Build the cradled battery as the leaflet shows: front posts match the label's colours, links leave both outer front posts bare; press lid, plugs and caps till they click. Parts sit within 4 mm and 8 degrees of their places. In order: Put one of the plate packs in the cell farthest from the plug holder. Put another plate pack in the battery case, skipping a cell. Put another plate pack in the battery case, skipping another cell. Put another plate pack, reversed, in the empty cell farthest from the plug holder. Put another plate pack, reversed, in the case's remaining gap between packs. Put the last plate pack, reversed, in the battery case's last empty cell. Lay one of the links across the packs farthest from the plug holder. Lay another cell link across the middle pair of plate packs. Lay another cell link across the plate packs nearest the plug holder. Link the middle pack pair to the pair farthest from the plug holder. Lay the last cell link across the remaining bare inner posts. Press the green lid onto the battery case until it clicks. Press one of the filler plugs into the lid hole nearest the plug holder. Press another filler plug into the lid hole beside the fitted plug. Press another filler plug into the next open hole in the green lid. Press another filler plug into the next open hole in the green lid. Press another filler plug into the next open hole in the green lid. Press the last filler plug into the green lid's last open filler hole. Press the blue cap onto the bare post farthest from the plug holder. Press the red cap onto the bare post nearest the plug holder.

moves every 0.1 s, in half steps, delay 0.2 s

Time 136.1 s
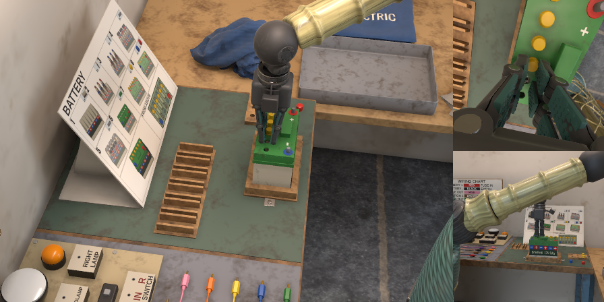C545 R529750516500600501599500484012e638662557

hold
R500516500
R500508500
R500502500
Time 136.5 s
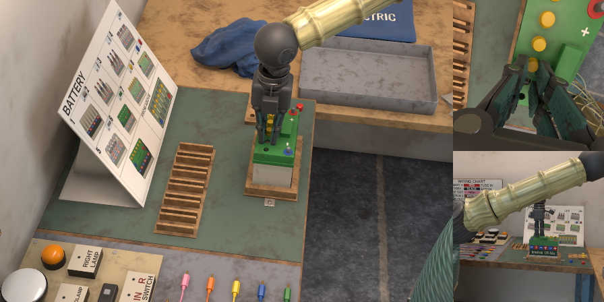C545 R529751516500600502599500484013e637662557

R500496500
Re504506502
R499496498
hold
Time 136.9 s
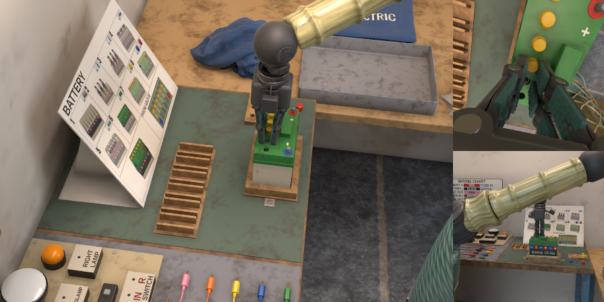C545 R529750516500600500599500484013e638663557

hold
R501496497500500500510
R501496497500500500506
hold
